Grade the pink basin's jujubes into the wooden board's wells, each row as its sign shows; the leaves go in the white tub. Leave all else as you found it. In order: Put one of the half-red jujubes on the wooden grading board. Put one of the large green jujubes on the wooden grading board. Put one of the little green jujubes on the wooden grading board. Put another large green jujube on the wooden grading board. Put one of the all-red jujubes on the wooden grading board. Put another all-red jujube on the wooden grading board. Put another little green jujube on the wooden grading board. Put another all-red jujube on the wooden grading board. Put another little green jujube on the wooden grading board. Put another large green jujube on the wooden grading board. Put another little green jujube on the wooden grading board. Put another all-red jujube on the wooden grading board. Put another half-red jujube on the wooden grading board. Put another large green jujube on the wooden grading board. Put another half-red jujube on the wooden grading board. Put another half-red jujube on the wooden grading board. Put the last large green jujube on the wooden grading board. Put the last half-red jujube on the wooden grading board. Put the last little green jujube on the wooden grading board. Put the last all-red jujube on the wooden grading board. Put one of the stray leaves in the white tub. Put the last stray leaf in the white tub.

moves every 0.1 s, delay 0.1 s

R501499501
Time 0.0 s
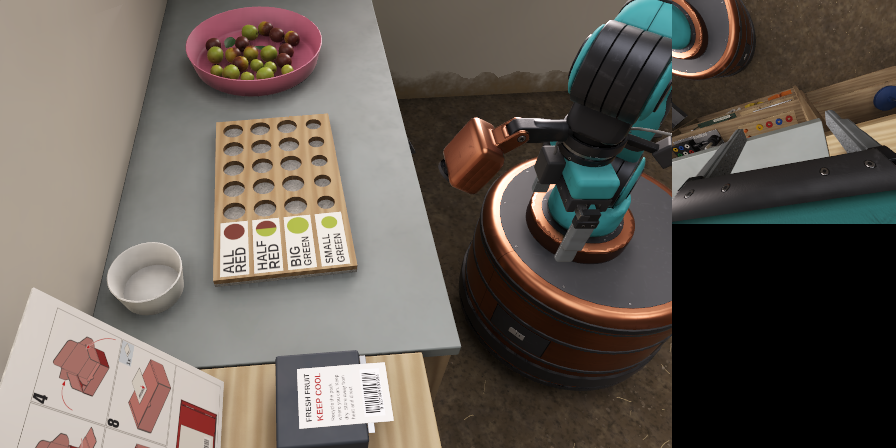C551 R570643360500600500500500400110

R497499507
R491499517
R482499532
R473500546
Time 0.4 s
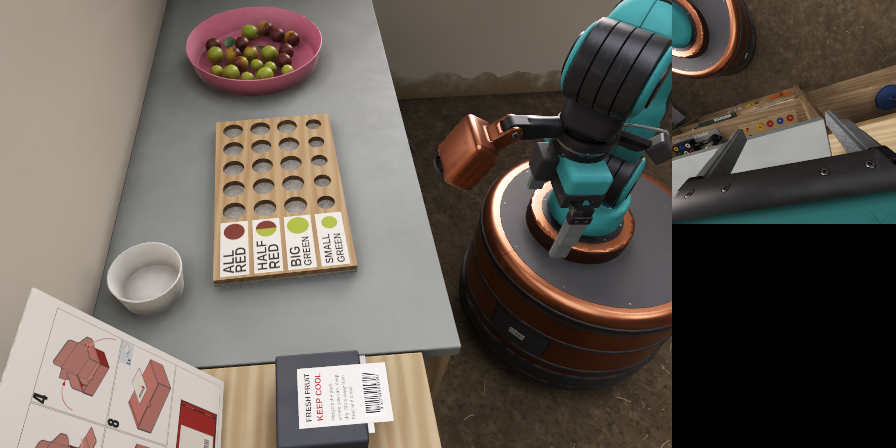C551 R567643365500600500500500400110

R467500556500499500500
R463500560
R462500562
R462501563500499501500
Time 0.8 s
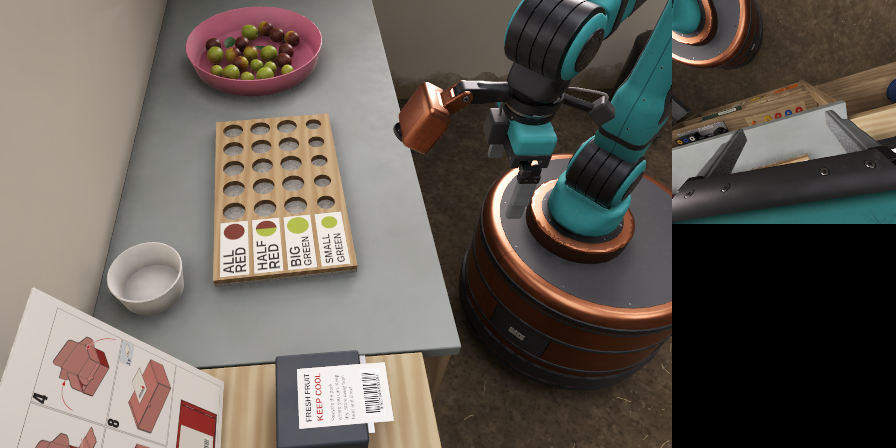C551 R555643384501600500501500400110

R462501563500498501500
R462500563
R462500562501498501500
R461500563501498501500
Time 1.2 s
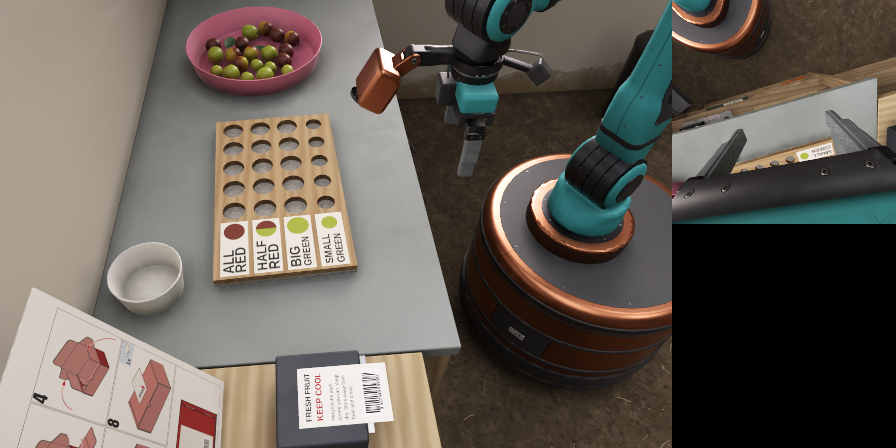C551 R541644405501600499503499400110

R461501563501498501500
R461501563501498501500
R462501562501498501500
R462500562501498500500
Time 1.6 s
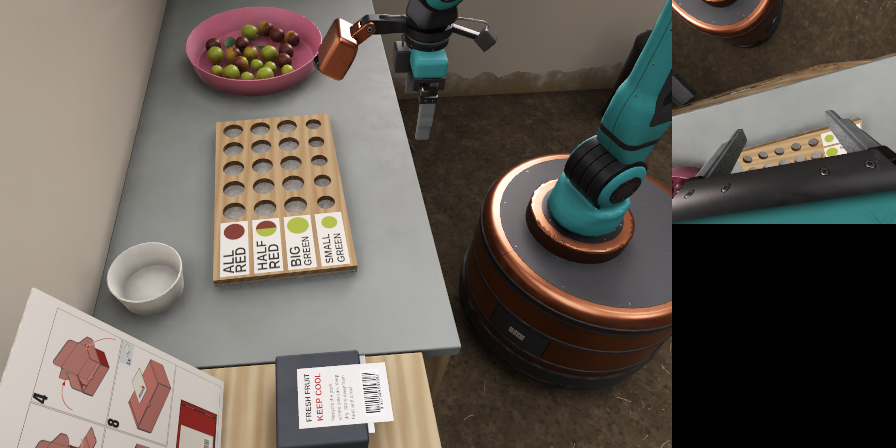C551 R528645426500600499505499400110

R462500562501498500500
R461501563501498500500
R461501563500498501500
R461501563500498501500
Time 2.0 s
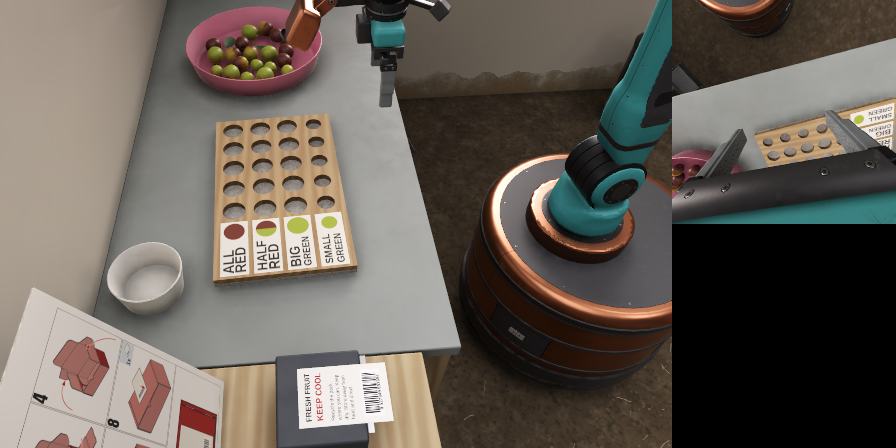C551 R514645447501600499508499400110

R461500562501498501500
R461501562501498500500
R461501562501497500500
R461501562
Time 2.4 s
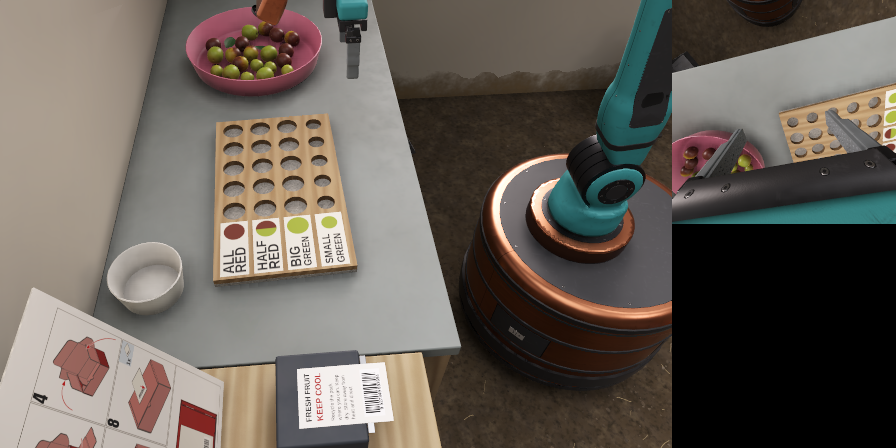C551 R501646468501600499510499401110

R462501562501498501500
R462501562
R462501562501498501500
R462501562
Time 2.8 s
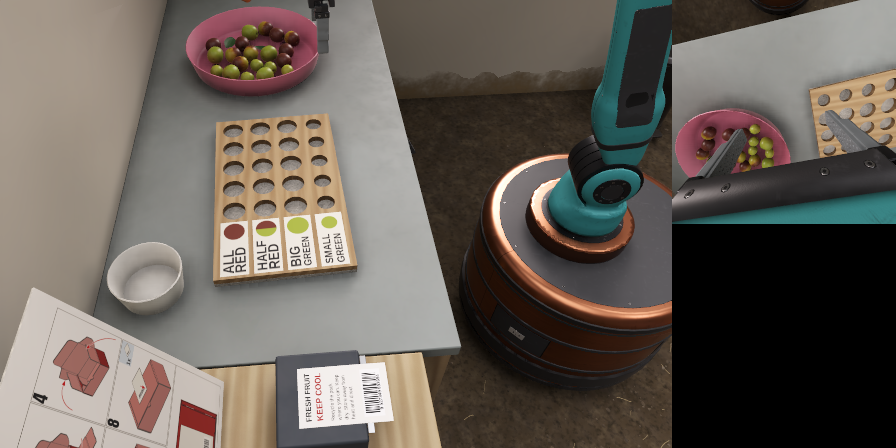C551 R487646489500600500512500401110

R462501561
R462500561500499500500
R463500559
R465501557
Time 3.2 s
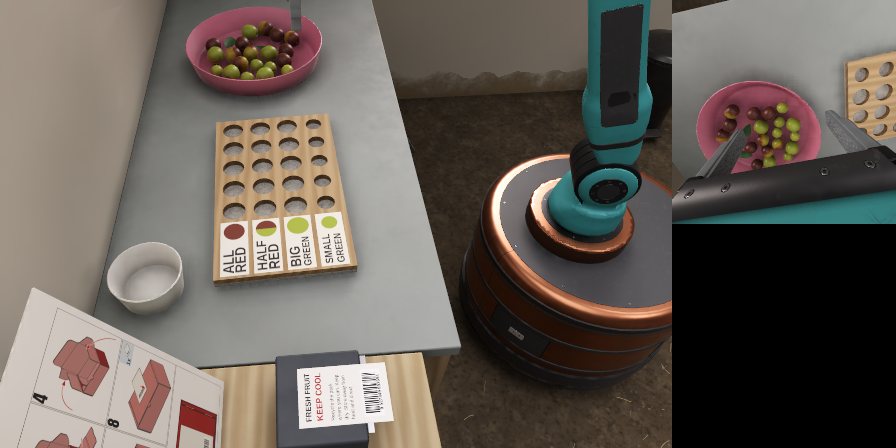C551 R473647510500600499514499401110

R471501548
R478500536
R487499522
hold
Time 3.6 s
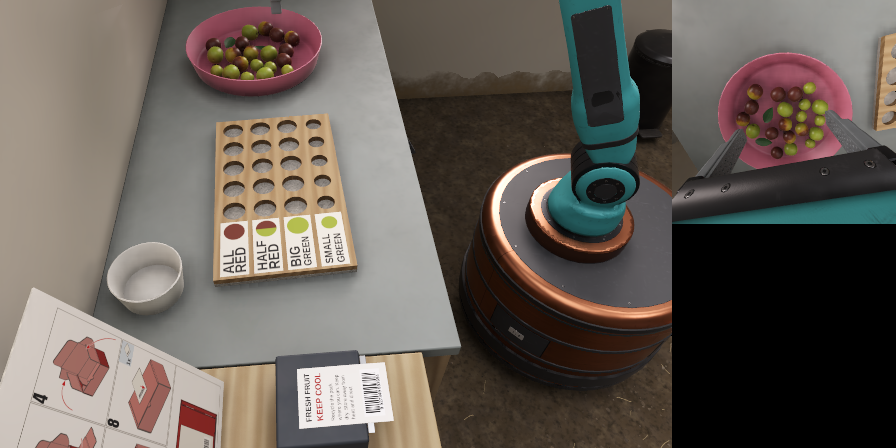C551 R465647524500600499514499401110

hold
hold
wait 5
R501497499
R502497498
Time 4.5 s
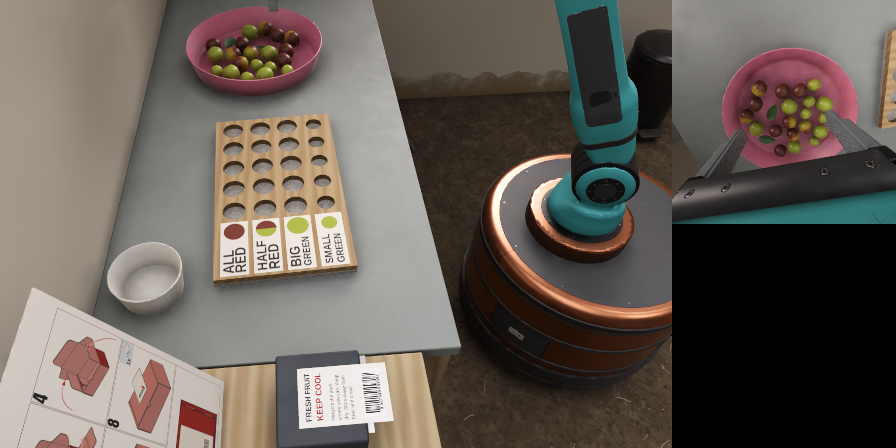C551 R464647524500600500514500401110

hold
hold
R501498499
hold
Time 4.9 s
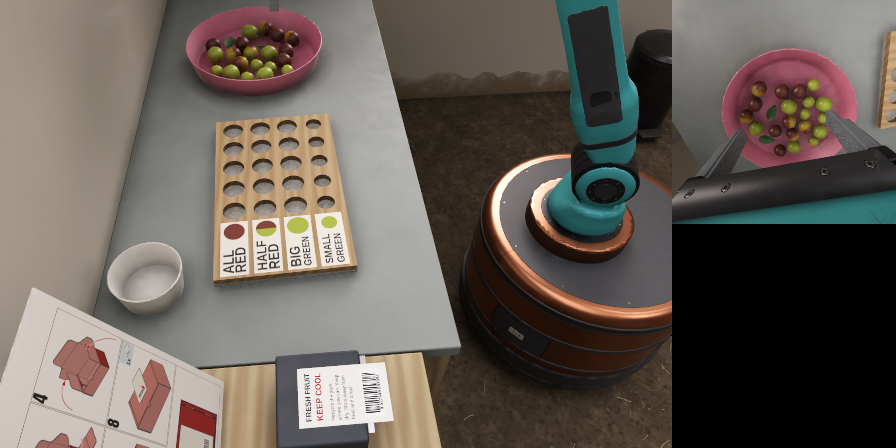C551 R464647524500600500514500401110

hold
R504506504500499500460
R507516509500498500460
R512530518500496500460
R516541523500496500460
R518545526501496500474
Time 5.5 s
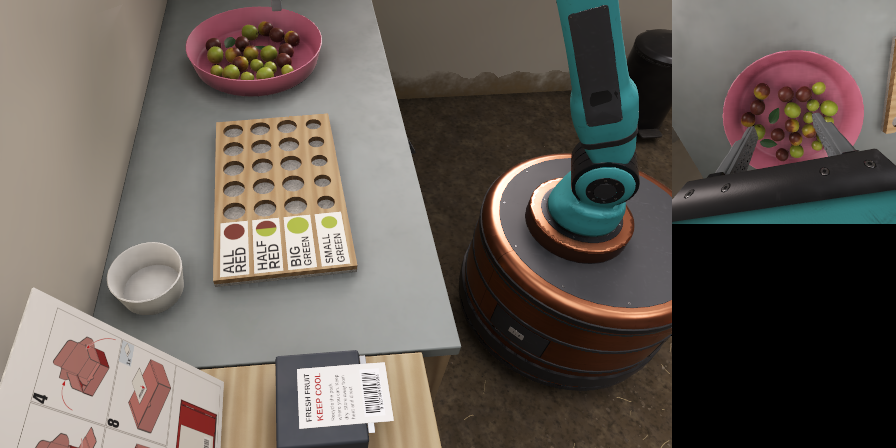C551 R467654528500600499517499401059

R517544526501496500500
R514534520
R510524514
R506512507
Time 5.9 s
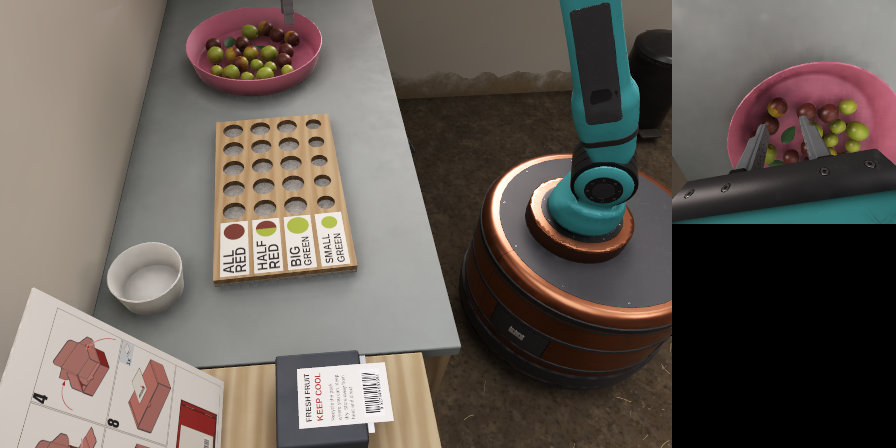C551 R472668537500600500521500402043

hold
hold
hold
hold
hold
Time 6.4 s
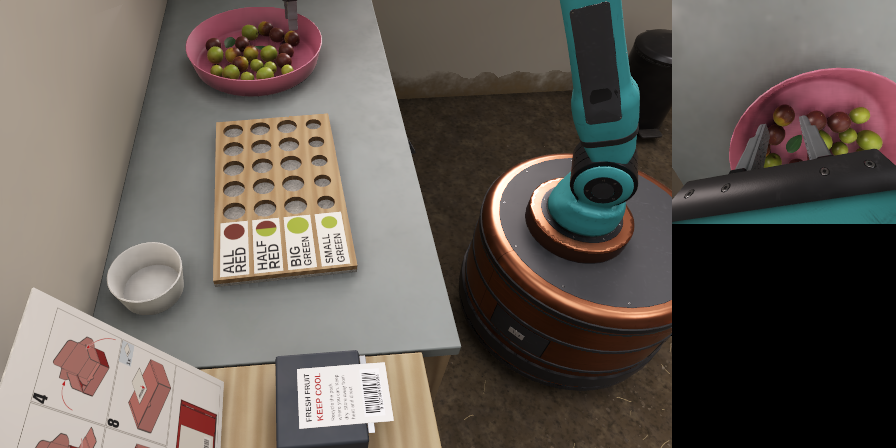C551 R473671538500600500521500402043

hold
R500507500
R499515500
R499523500
R500525499
R501521499
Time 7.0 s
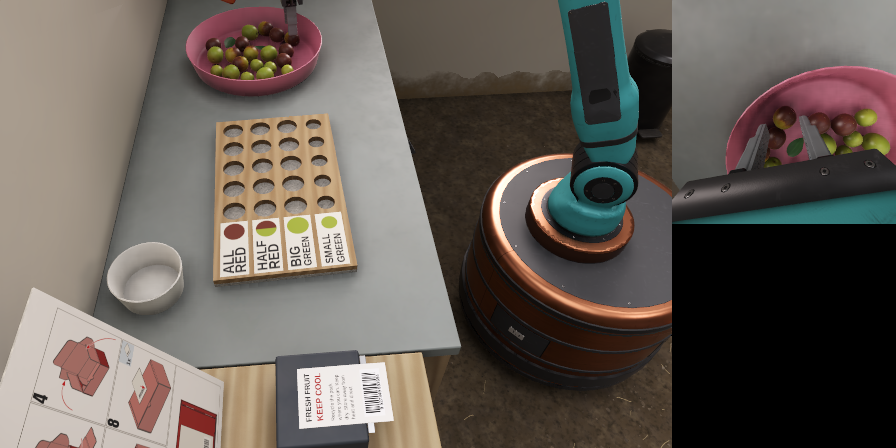C551 R472676538501600500521500402043

R501515499
hold
hold
R501499499
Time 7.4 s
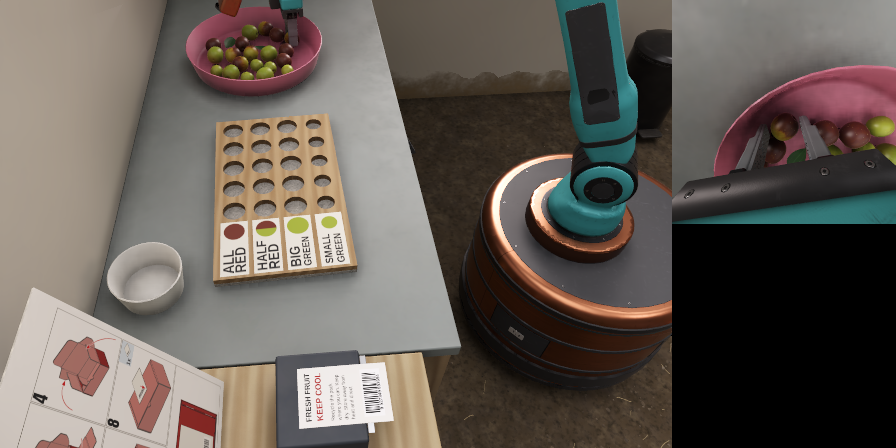C551 R472682538500600500521500402043

hold
hold
R501498499500500501497
hold
R501498499500500500497
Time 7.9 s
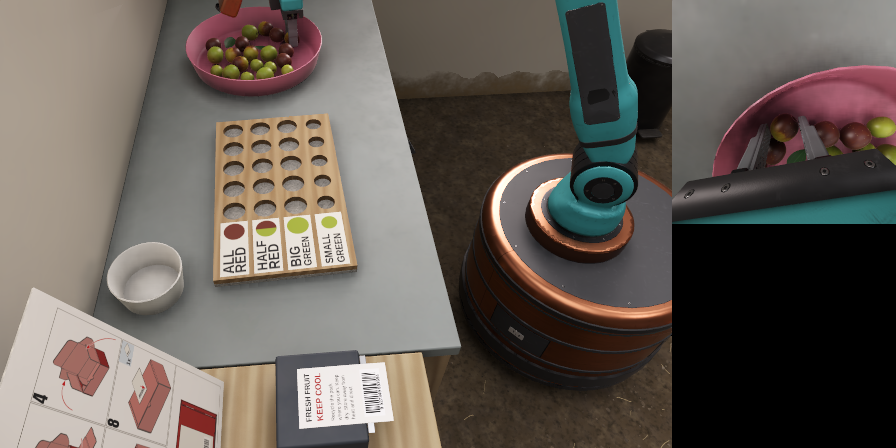C551 R472682538500600500521500402040

hold
R501499499500500500497
hold
R501499499500500500497
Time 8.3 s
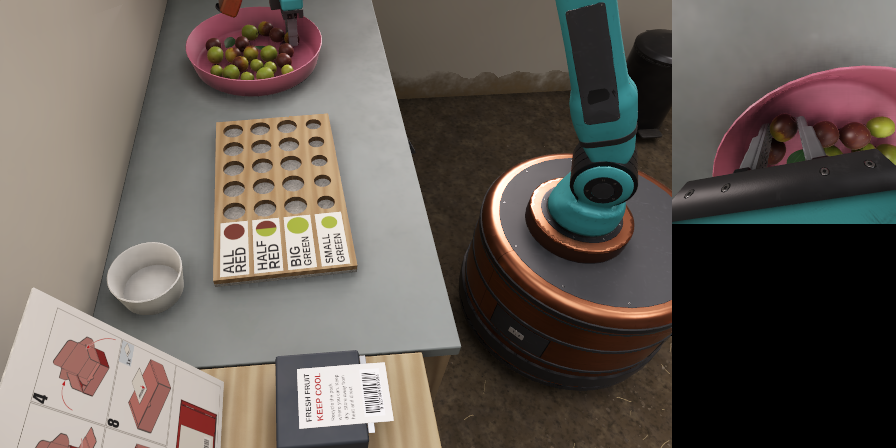C551 R472682538500600500521500402036

hold
hold
R500499500500500500497
hold
hold
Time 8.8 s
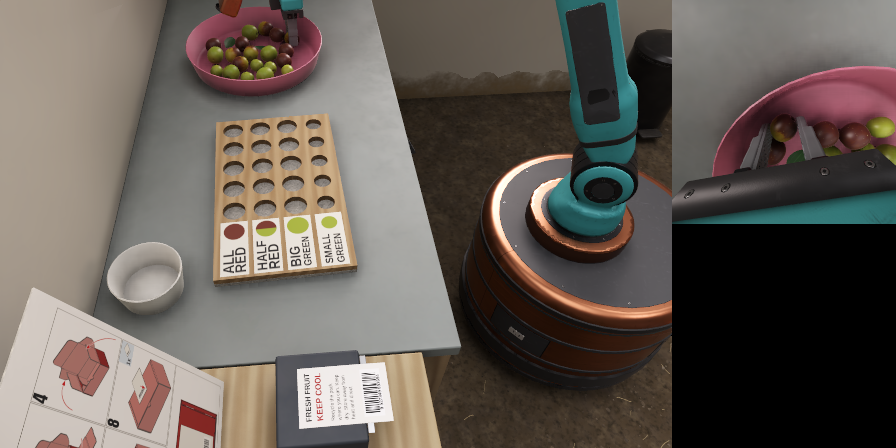C551 R472682538500600500521500402035

R501499499
hold
R501493499
R501482499
R501468493
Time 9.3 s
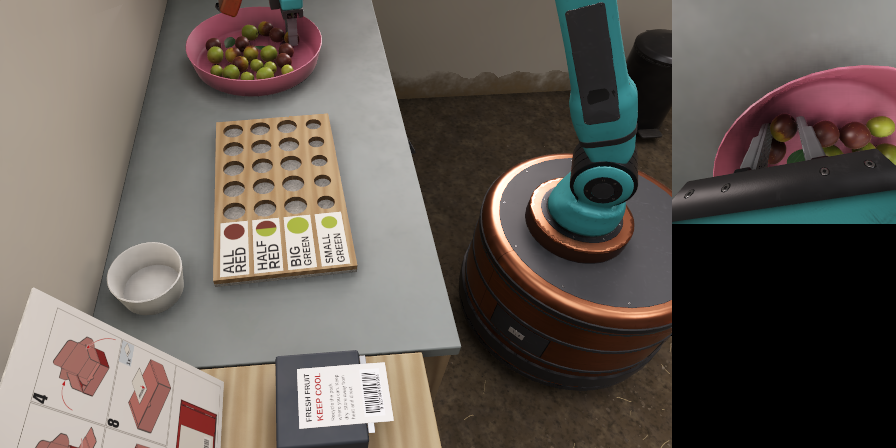C551 R472680538500600500521500402035

R500456482
R500456466
R499466449
R498481438
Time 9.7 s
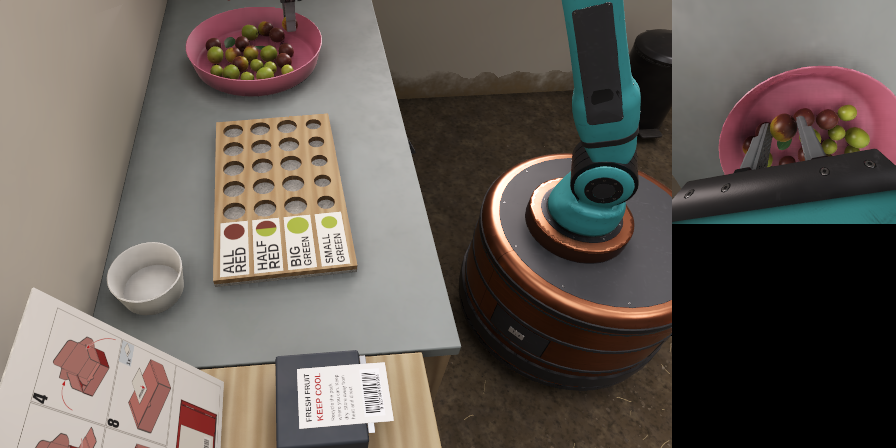C551 R472667529500600500521500402035

R497491431
R497496430
R498498429
R498499429
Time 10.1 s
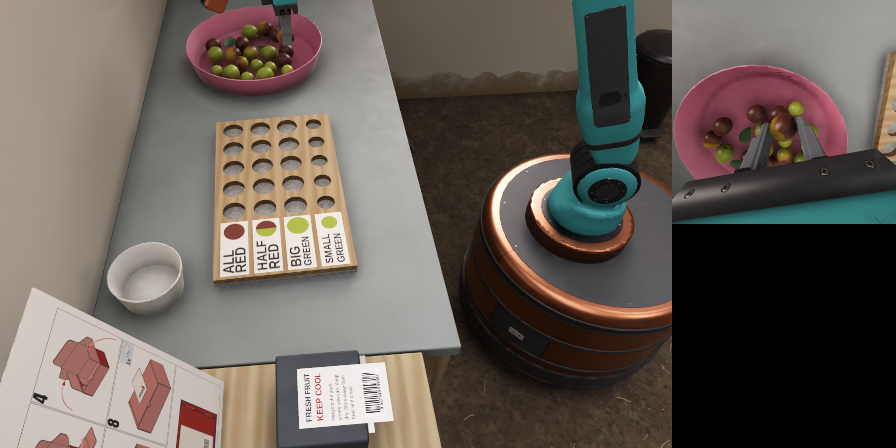C551 R471665506500600500521500402035

R498498429
R498499430
R498499430
R498499430
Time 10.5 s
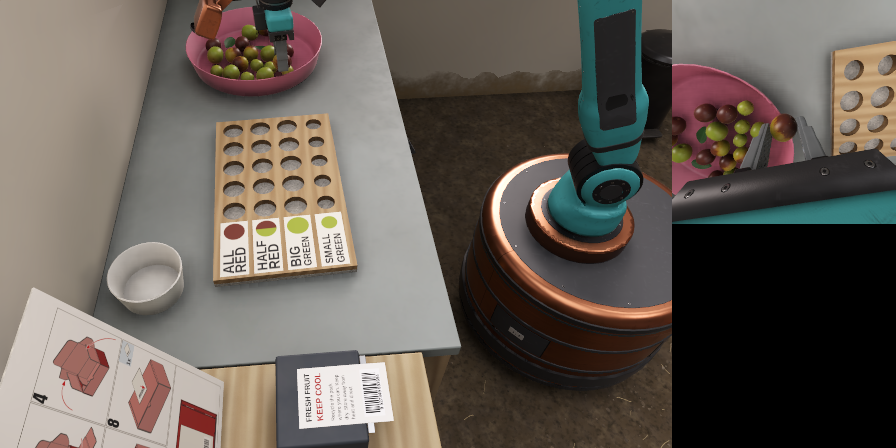C551 R470665482500600500521500402035

R498499430
R498498430
R498499430
R498499430
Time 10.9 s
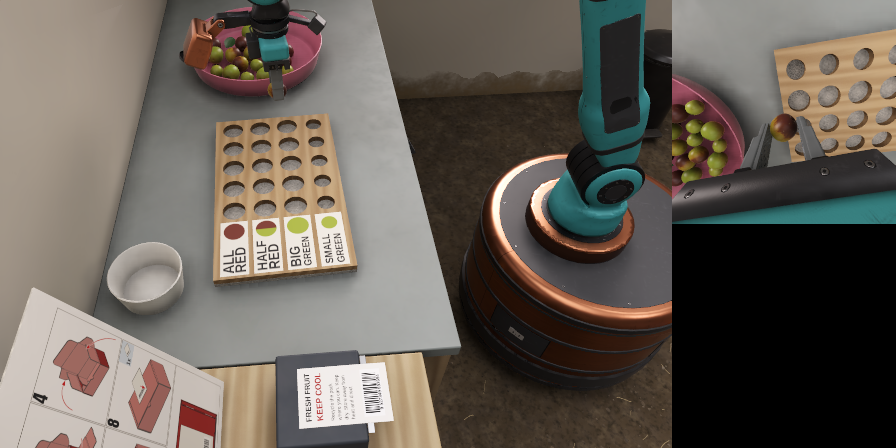C551 R469665457500600500521500402035

R498499430
R498498430
R497498430
R497499430
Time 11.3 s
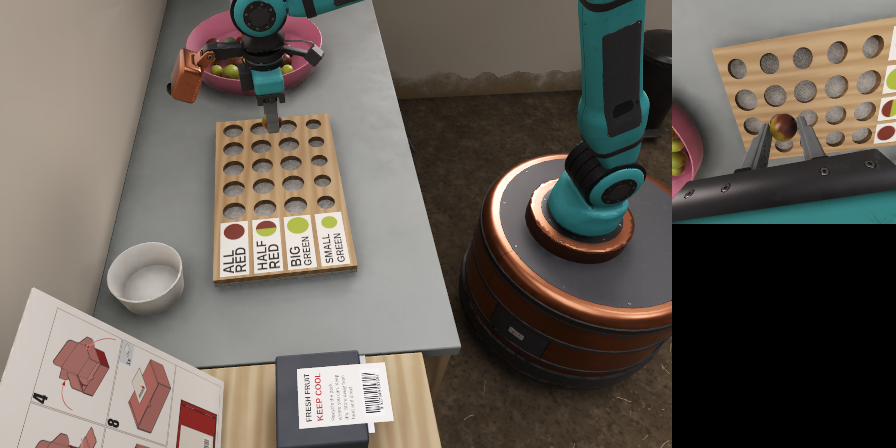C551 R468665433500600501521500402035

R497500431
R498505433
R499514436
R499524448
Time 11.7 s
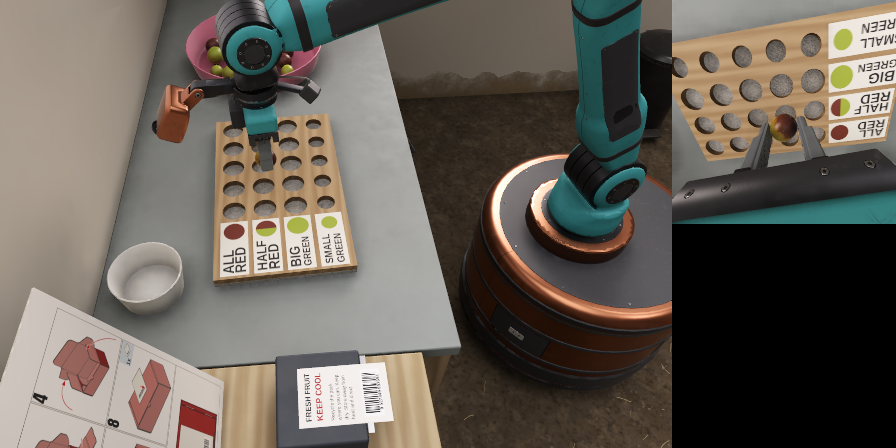C551 R467667410500600501521500402035

R500533467
R500534485
R501527496
R501516500
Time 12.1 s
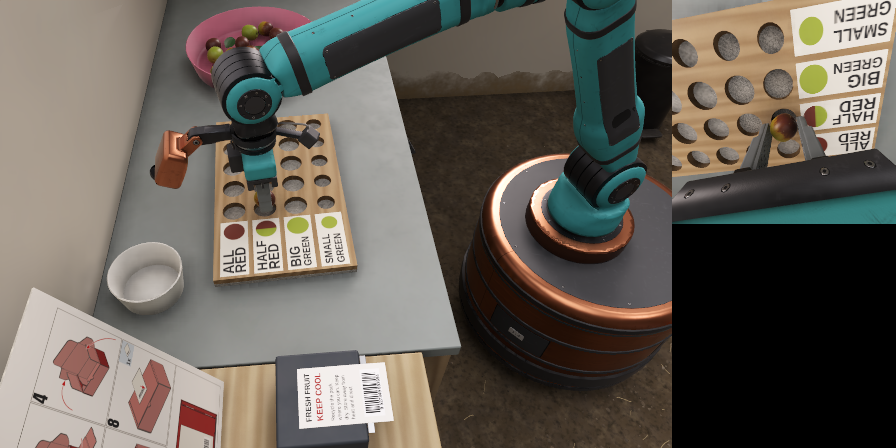C551 R467678401500600500521500402035

R501507501
R501502501
hold
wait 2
R501498501500500500511
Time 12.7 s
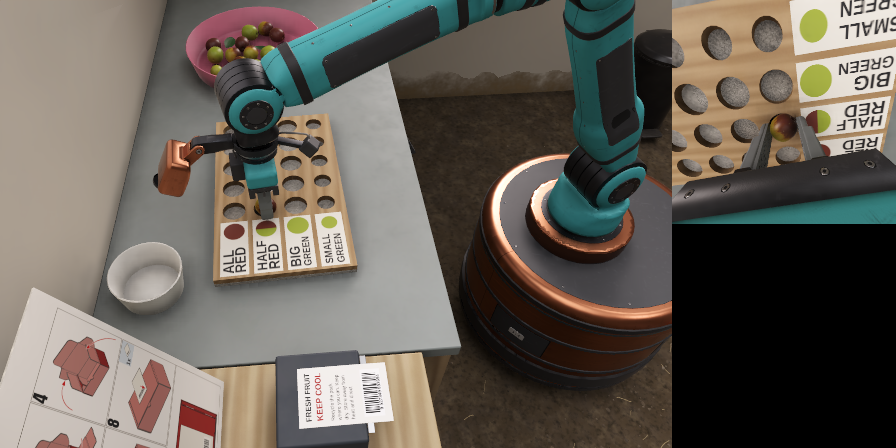C551 R467680401500600500521500402035

R501496501
R501486501
R500475504
R499467520500499501500
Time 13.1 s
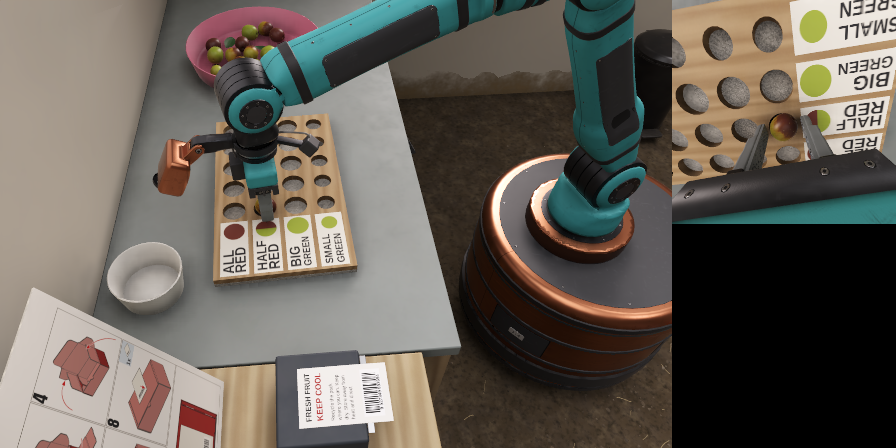C551 R467678401500600500521500402046

R498468539
R497475557500497500500
R496485567500496500500
R496494571500493500500
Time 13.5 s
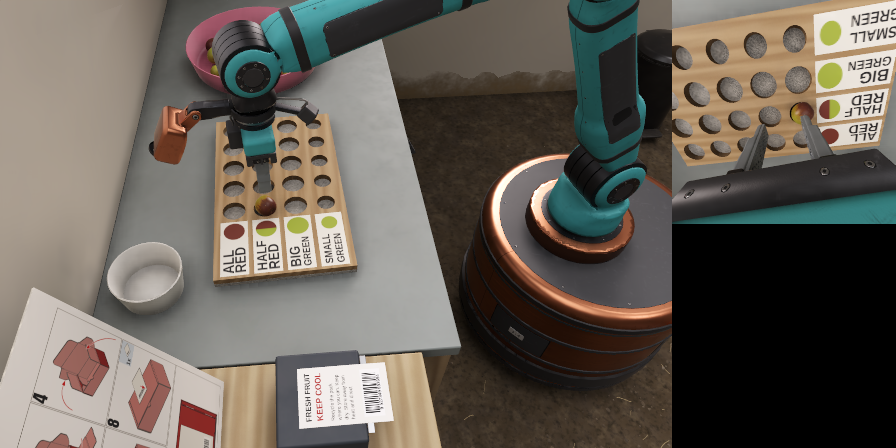C551 R466668414500600500523500403046

R496498573500492500500
R496498573500491500500
R496499573500490500500
R495499573500490500500
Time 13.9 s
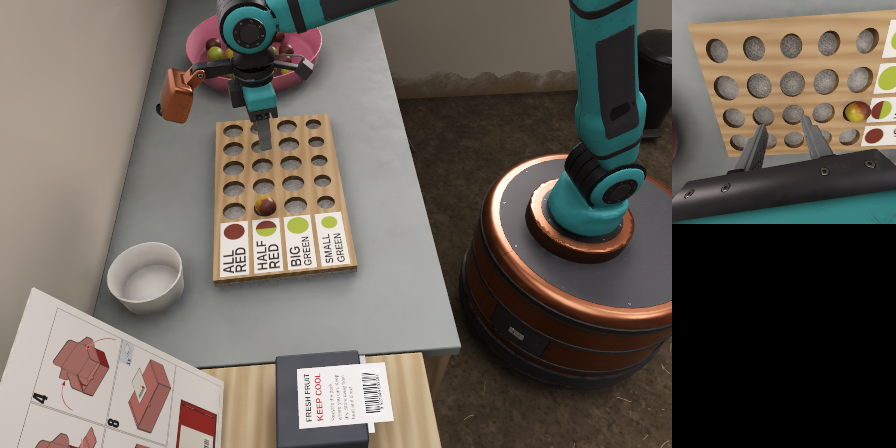C551 R464668439500600500532500405046

R496499573501490500500
R496499572501490500500
R496499572501490500500
R495498572500491500500
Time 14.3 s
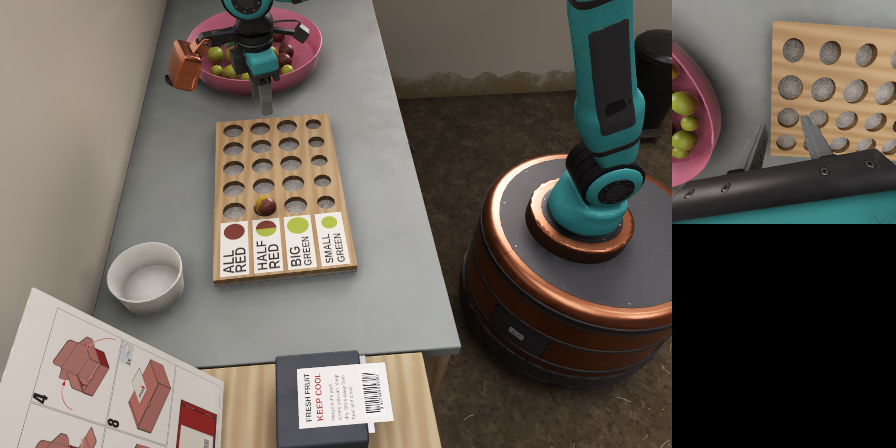C551 R462668463500600500543500410046

R495499572500492500500
R496501570500494500500
R497503564501495500500
R498505550
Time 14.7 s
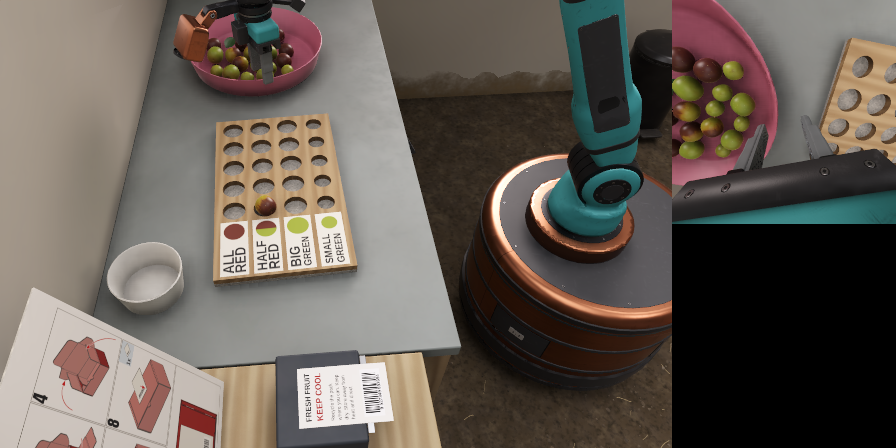C551 R460668488500600499551499414046

R498506533
R499505517
R500503506
hold
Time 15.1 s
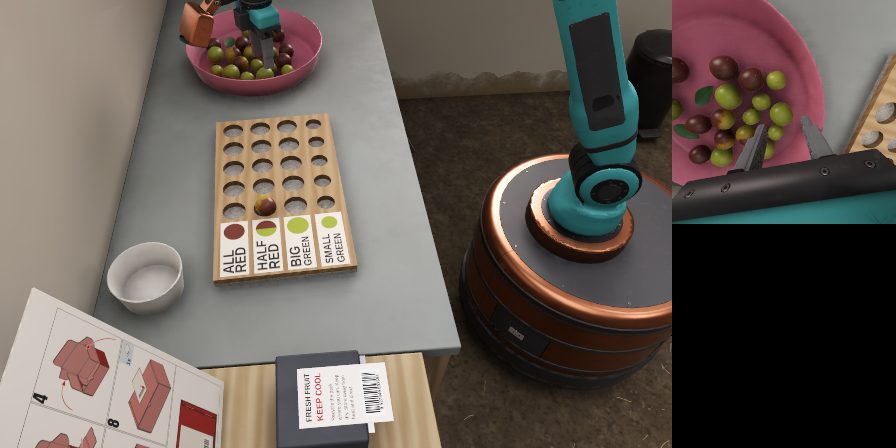C551 R459671499500600500553500415046

hold
hold
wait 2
R501507500
R501515500
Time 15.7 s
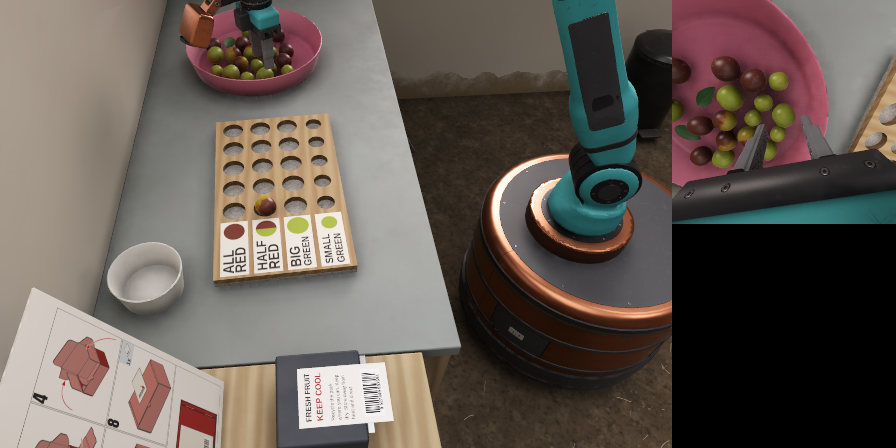C551 R459671499500600500553500415046

R501523500
R501525500
R501521500
R501514500
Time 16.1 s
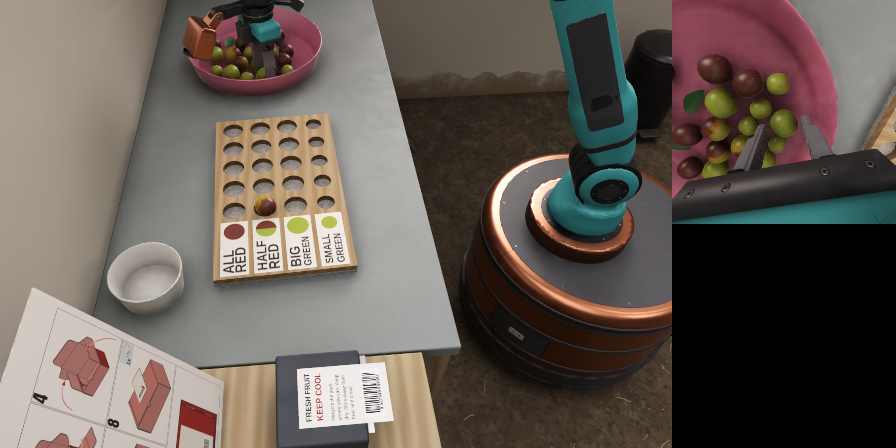C551 R459680500501600500553500415046

R501507499
hold
hold
hold
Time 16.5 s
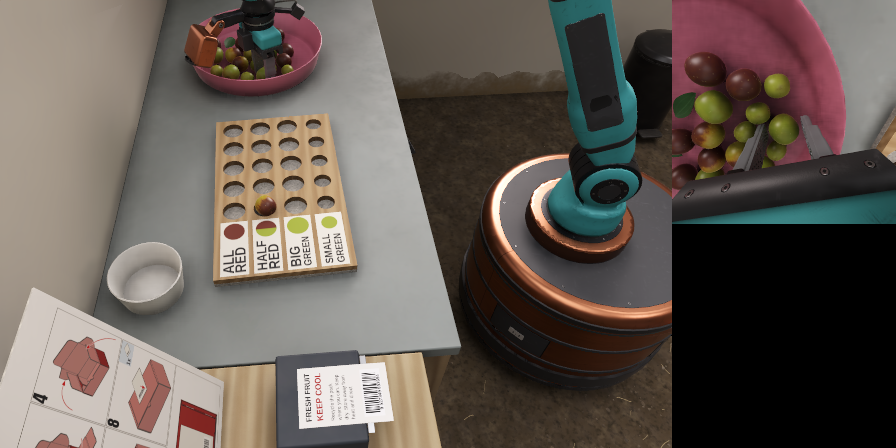C551 R459682499500600500553500415046

hold
hold
R501498500
R501498501
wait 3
R501499499500500501497
hold
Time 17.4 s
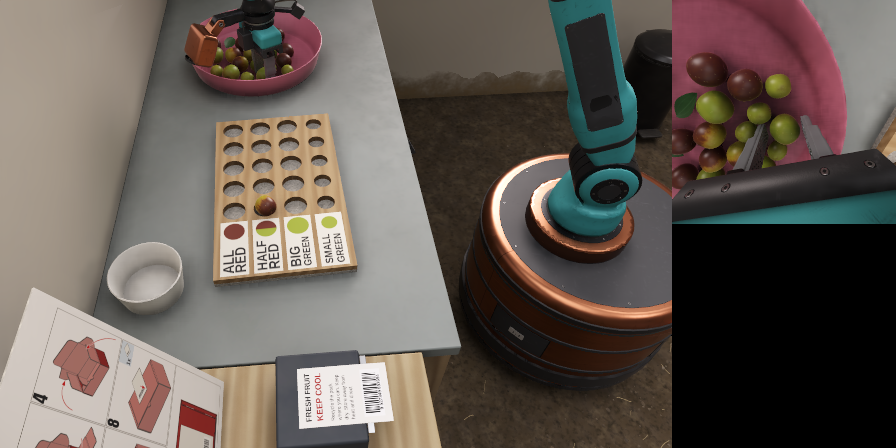C551 R459682500500600500553500415046

hold
R501499500500500500497
hold
R501499500500500500497
